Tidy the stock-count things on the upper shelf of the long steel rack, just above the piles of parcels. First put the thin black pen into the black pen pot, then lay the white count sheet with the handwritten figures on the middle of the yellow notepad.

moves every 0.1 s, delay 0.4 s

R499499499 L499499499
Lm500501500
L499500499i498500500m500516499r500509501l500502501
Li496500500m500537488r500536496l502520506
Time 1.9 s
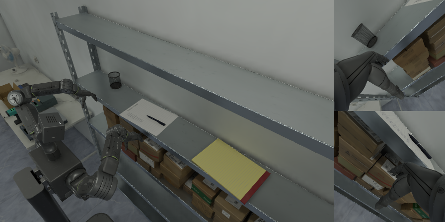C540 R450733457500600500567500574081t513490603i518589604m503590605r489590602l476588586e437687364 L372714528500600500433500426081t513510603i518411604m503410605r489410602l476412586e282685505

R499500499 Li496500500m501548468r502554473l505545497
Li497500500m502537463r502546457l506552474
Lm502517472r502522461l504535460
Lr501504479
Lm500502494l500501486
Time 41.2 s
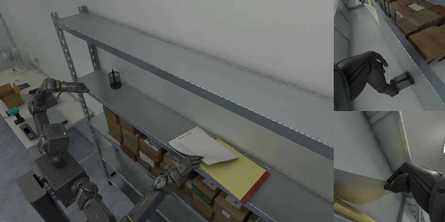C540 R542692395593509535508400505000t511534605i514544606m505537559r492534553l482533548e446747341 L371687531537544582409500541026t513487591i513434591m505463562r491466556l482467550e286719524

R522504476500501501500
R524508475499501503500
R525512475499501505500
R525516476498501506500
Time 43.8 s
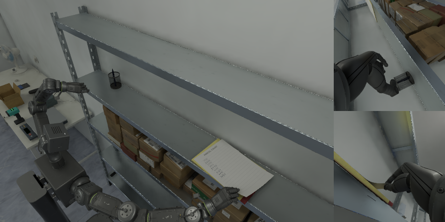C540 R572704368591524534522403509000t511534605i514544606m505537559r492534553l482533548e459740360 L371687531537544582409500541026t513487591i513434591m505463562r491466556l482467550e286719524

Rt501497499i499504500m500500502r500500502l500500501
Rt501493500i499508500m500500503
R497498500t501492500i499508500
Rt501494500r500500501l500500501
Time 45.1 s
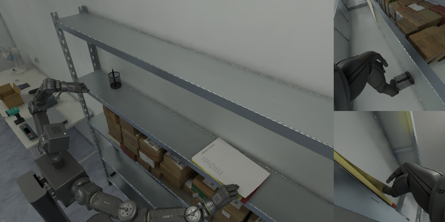C540 R570704369589524538522403510006t513526604i513552606m505537562r492534555l482533550e457741357 L371687531537544582409500541026t513487591i513434591m505463562r491466556l482467550e286719524

R475503479
R478504477
R481504478
R486502484
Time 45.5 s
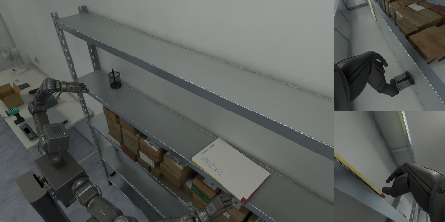C540 R562707359589524538522403510006t513526604i513552606m505537562r492534555l482533550e454754348 L371687531537543582409500541026t513487591i513434591m505463562r491466556l482467550e286719524

hold
hold
hold
hold
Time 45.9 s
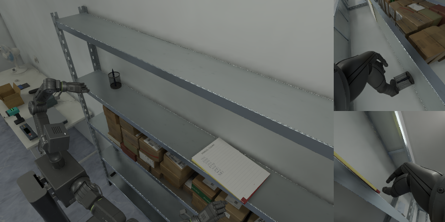C540 R555708353589524539521403510006t513526604i513552606m505537562r492534555l482533550e455765350 L371687531537544582409500541026t513487591i513434591m505463562r491466556l482467550e286719524

hold
hold
hold
hold
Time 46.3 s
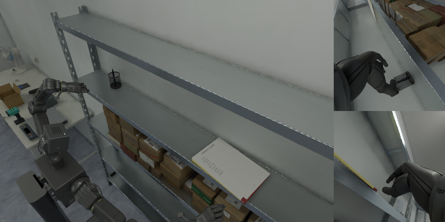C540 R554709351589524538521403510006t513526604i513552606m505537562r492534555l482533550e455765350 L371687531537544582409500541026t513487591i513434591m505463562r491466556l482467550e286719524

R498499500
hold
hold
hold
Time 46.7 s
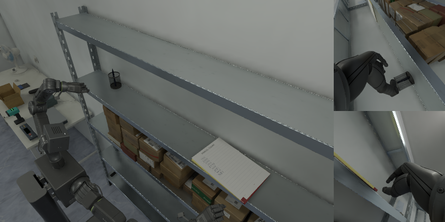C540 R554709351589524538521403510006t513526604i513552606m505537562r492534555l482533550e455765350 L371687531537544582409500541026t513487591i513434591m505463562r491466556l482467550e286719524

hold
hold
hold
hold
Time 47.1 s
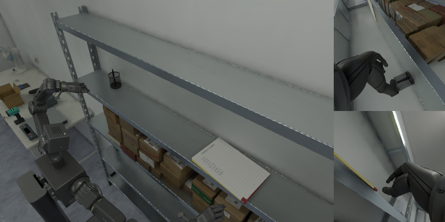C540 R555709351589524538521403510006t513526604i513552606m505537562r492534555l482533550e455765350 L371687531537544582409500541026t513487591i513434591m505463562r491466556l482467550e286719524

hold
hold
hold
hold
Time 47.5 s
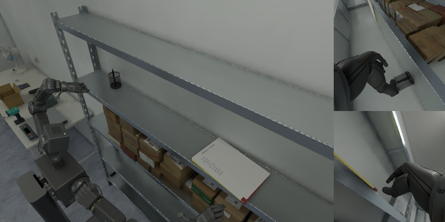C540 R554709351589524538521403510006t513526604i513552606m505537562r492534555l482533550e455765350 L371687531537544582409500541026t513487591i513434591m505463562r491466556l482467550e286719524

done
